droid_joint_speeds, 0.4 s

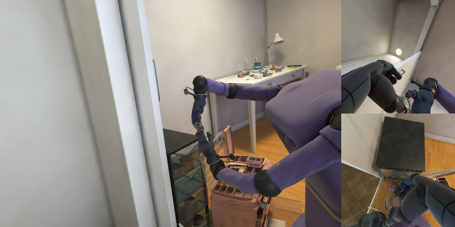R joints 119 41 -71 94 94 -99 130, 663 -171 791, -7 71 -70, 27 -67 -70, 30, tips 16 17 105, 26 63 106, 7 63 106. L joints 79 -2 -86 60 68 79 48, 637 -99 763, 7 -77 63, -56 -56 -62, 44, tips 16 -11 105, 26 -70 107, 7 -70 107. Torso joints 18. Camera 655 947 1142, 12 -96 -25, -99 -9 -13

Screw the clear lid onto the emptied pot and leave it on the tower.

[0.01, -0.16, -0.31, -0.42, -0.56, -0.09, -0.53, 0.82, 0.000, 0.000, 0.000, 0.000, 0.000, 0.000, 0.000, 0.000, 0.000, 0.00, 0.00, 0.00, -0.01, 0.00, 0.00, 0.00, 0.47, 0.000, 0.000, 0.000, 0.000, 0.000, 0.000, 0.000, 0.000, 0.000, 0.000]
